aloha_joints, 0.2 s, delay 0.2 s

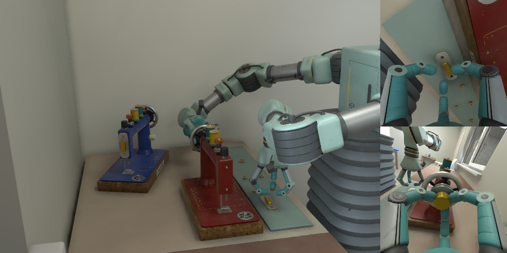R joints 81 45 -119 58 -14 102 129, 539 -211 167, -6 100 1, 97 6 -24, 26, tips 0 -25 132, 17 9 132, -15 12 132. L joints 80 16 -96 119 -137 105 79, 363 10 50, 1 -1 -100, 99 14 1, 32, tips 0 24 133, 21 -12 132, -21 -12 132. Torso joints 349. Base. Camera 711 1112 600, -10 -95 -29, -99 11 -3
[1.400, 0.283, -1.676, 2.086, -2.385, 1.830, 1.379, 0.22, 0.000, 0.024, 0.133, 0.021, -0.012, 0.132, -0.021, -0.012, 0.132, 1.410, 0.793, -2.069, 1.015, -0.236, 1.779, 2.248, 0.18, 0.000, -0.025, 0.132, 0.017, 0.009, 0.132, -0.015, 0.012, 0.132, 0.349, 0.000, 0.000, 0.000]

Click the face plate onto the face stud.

[1.382, 0.231, -1.720, 2.021, -2.384, 1.791, 1.283, 0.23, 0.000, 0.024, 0.133, 0.021, -0.012, 0.132, -0.021, -0.012, 0.132, 1.413, 0.797, -2.072, 1.024, -0.234, 1.774, 2.255, 0.08, 0.001, -0.008, 0.123, 0.003, -0.003, 0.120, -0.009, -0.007, 0.121, 0.349, 0.000, 0.000, 0.000]
